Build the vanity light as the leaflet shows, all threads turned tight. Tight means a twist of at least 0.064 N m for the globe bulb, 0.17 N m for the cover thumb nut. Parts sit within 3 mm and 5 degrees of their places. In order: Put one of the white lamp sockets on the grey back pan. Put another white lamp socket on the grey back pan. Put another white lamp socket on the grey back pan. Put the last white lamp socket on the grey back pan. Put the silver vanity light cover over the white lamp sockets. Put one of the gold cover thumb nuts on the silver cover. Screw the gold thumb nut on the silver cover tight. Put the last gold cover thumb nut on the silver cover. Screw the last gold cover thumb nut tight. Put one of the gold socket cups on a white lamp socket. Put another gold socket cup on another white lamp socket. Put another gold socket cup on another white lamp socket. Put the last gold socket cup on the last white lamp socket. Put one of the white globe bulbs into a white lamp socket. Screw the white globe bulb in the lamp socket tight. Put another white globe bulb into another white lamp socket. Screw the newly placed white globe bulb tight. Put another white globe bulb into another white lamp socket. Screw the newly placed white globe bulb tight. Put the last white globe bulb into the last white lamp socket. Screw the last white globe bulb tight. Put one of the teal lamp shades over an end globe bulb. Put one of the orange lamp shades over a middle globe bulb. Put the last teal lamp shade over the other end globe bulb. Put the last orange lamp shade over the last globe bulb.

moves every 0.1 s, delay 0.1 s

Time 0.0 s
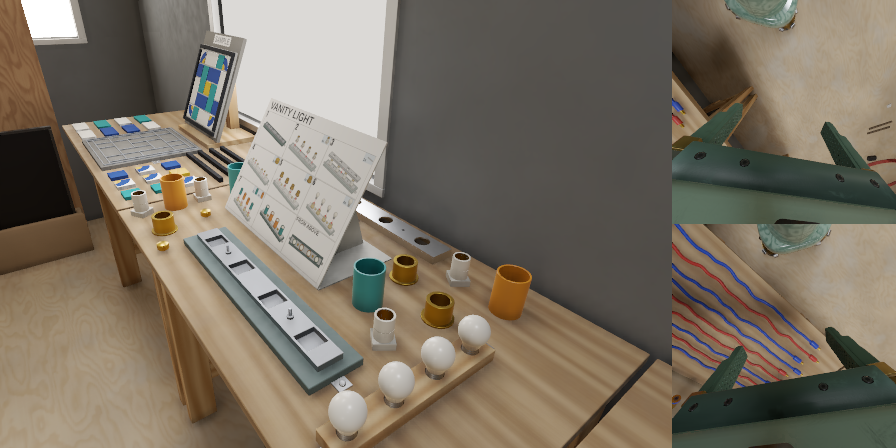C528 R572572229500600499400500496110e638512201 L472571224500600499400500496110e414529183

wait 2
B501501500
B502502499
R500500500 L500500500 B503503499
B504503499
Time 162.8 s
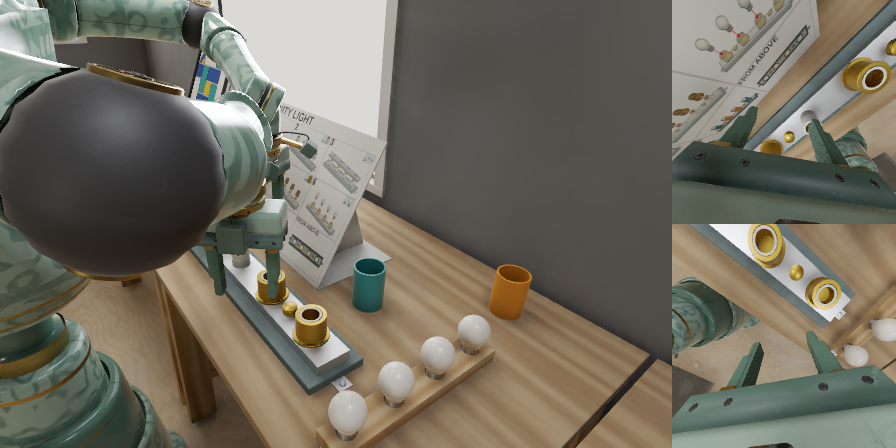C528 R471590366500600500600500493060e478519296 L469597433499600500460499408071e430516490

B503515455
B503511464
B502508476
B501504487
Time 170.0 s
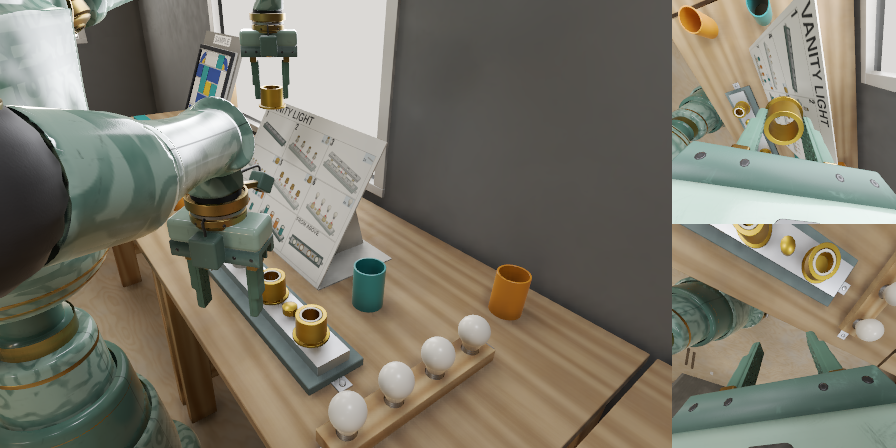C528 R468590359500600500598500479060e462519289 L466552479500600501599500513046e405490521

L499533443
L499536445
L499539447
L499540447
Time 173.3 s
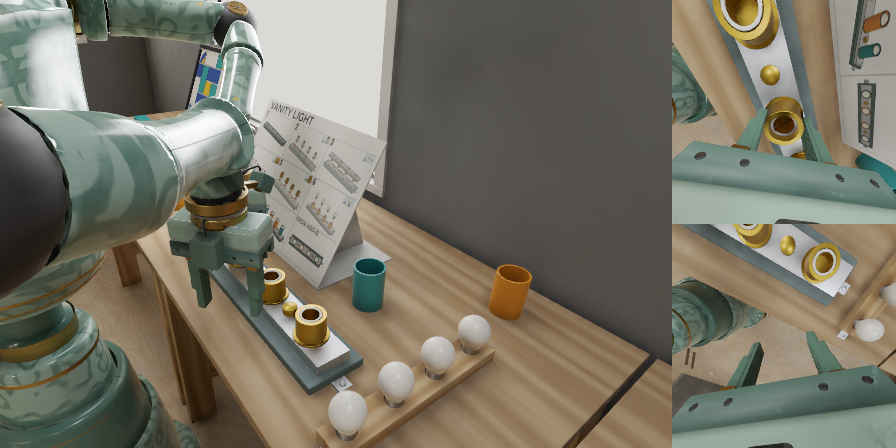C528 R468590359500600500598500479060e462519289 L456610424500600500599500513046e448517485

hold
hold
R510499498500491500505 L499501500500500500514
R522499496500481500500
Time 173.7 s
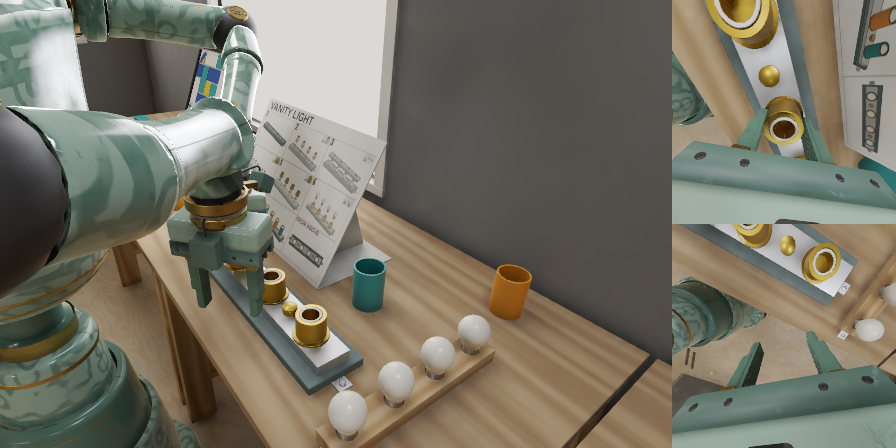C528 R468590359500600500598500479060e462519289 L456612424500600500599500513046e448519484

R536500492500469500500
R548502490500459500500 L500498500
R555504489499452500500 L500489500
R555506489499450499500 L500480503
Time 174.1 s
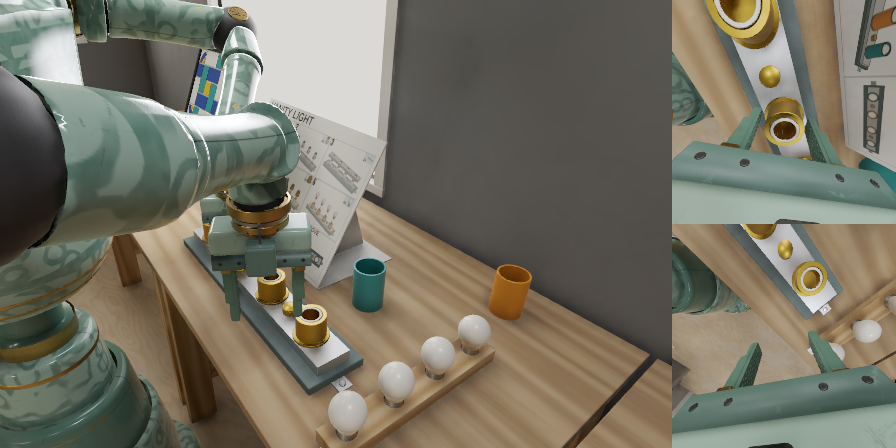C528 R483591357499600500597500523065e463515290 L456612424500600500599500513060e448519484

R555507489500449499500 L496475518e493476518
R555508489500449499500 L492473535
R551510490499452499500 L490477548
R544510491499457499500 L488482556
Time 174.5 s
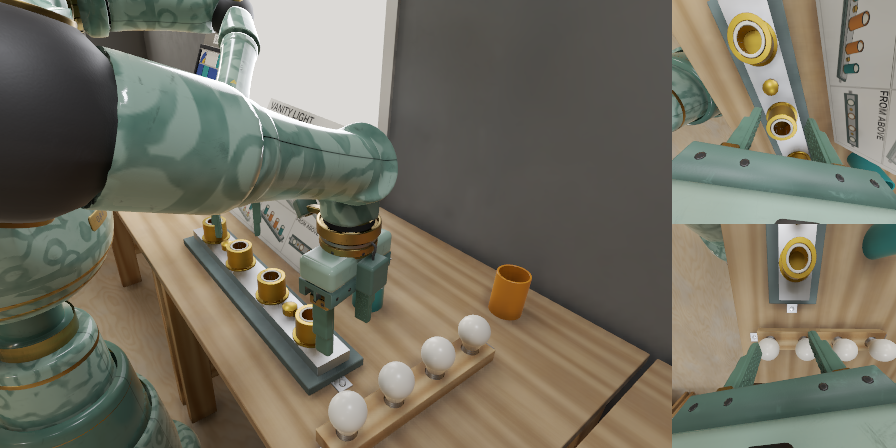C528 R508594352499600500554500584065e468512298 L454602431500600500599500513060e444510492

R530511494499471499500 L487484558e448495554
R516512496500487499500 L487485558e442500549
R506508498500496500500 L488486555501500500500e441503540
L489487549e444503531
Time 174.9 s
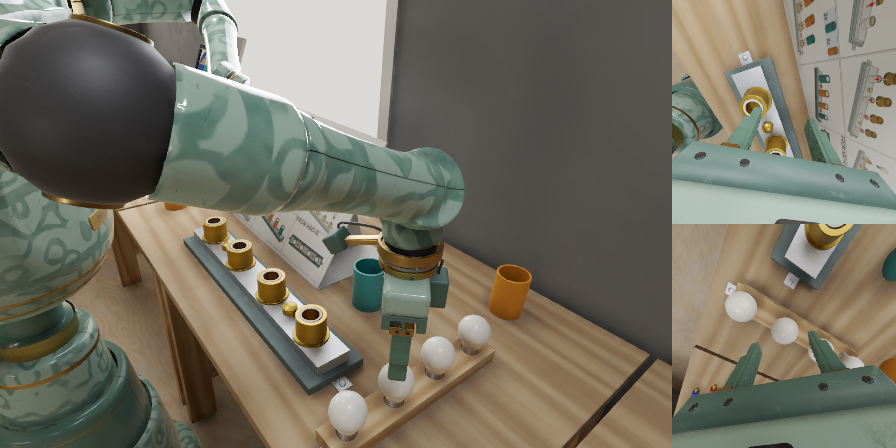C528 R522599350500600500513500599065e471516306 L449595455500600499599500513060e423506514

L492491537e458503519
L495494524e474501510
L497497512e488500504
Le497499501
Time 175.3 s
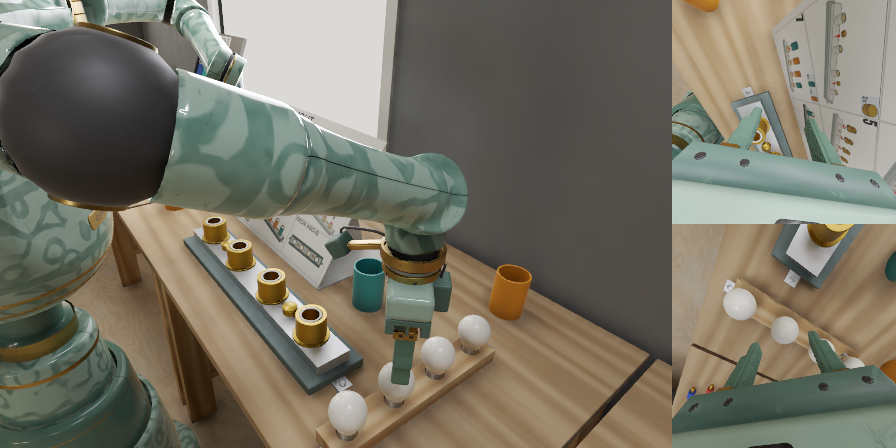C528 R522600350500600500513500599065e471516307 L445591471500600499599500513060e404507524

hold
hold
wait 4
R499499499
hold
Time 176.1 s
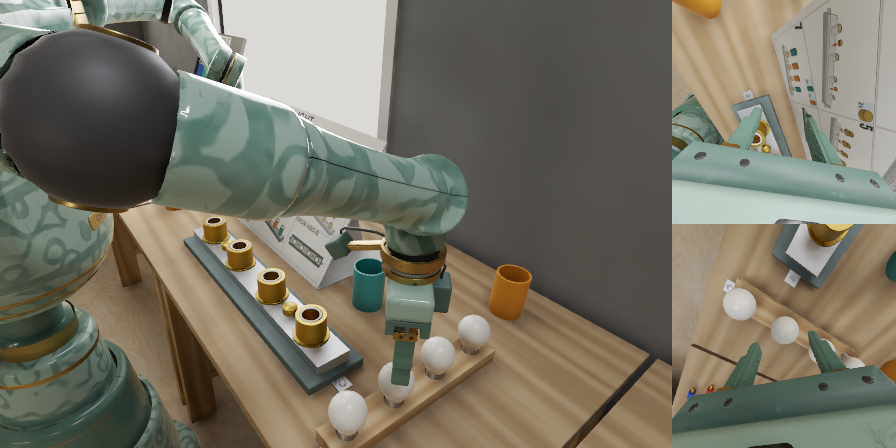C528 R522600350500600500513500599065e471516307 L445590472500600500599500513060e403507524

R500499500
hold
R500504501
R499512501
